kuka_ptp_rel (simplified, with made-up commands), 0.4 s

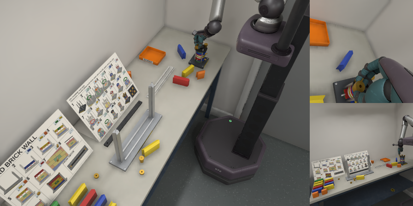R joints 24 69 26 127 40 -62 -15, 407 -41 183, 1 0 -100, 75 -67 0, 15, tips 15 33 124, 23 65 125, 5 62 125, -10 43 55, -22 42 50. Torso joints 979. Base. Camera -60 1315 1258, 33 -56 -76, -86 -51 0

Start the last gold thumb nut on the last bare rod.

PTP_REL {A1 2.61, A2 1.45, A3 -2.10, A4 0.41, A5 -2.91, A6 -0.44, A7 2.43}
GRIP(0.5)
SET_thumb({thumb_x -1.4, thumb_y -0.8, thumb_z 0.2})
